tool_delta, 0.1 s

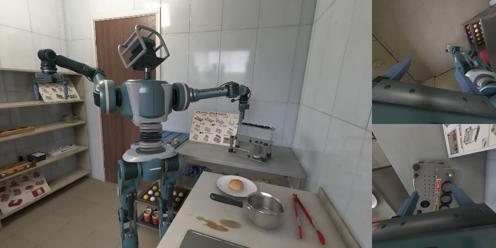R 435 249 1372, 2 100 1, 42 -1 91, 80. L -700 94 970, 0 100 0, 90 0 43, 110. Base. Camera 519, 1 22 98, 100 -3 0

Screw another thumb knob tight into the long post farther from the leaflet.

R552493501500501483500 L500500500 B500500500
